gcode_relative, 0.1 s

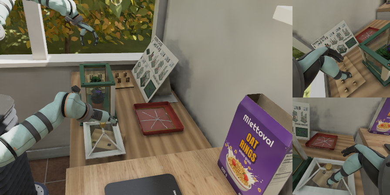R 585 -45 159, -5 60 -80, 100 -3 -9, 81, tips 12 -10 103, 17 88 104, 3 85 106. L 445 443 284, 5 -23 -97, -97 -25 1, 44, tips 13 -11 105, 18 -67 106, 4 -68 105. Base. Camera 696 -737 712, 6 84 -53, 100 -2 9

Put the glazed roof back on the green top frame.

T1 G91 G1 X0.1 Y0.4 Z-0.8
T1 M100 (index) -0.3 -1.3 0.5
T1 M100 (middle) 0.2 -2.9 0.1
T2 G91 G1 X0.0 Y0.0 Z0.0 A0.0 B0.0 C0.0 S43.7
